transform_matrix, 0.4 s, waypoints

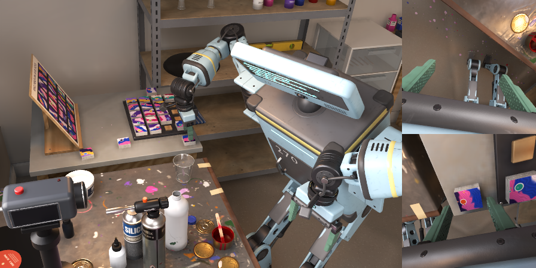R 186 -488 50, -13 4 -99, -35 -94 1, 60. L 324 218 212, 0 -2 -100, 0 -100 2, 110. Base. Camera 1027 601 1026, -52 -63 -58, -79 61 5
right matrix: 0.927 -0.352 -0.129 0.186 -0.350 -0.936 0.043 -0.488 -0.136 0.006 -0.991 0.050; gripper: 0.060
left matrix: 1.000 0.000 -0.001 0.324 0.000 -1.000 -0.016 0.218 -0.001 0.016 -1.000 0.212; gripper: 0.110
base: 0.000 0.000 0.000

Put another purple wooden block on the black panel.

right matrix: 0.928 -0.352 -0.125 0.184 -0.350 -0.936 0.039 -0.488 -0.131 0.008 -0.991 0.021; gripper: 0.033
left matrix: 1.000 0.000 0.000 0.324 0.000 -1.000 -0.001 0.218 0.000 0.001 -1.000 0.212
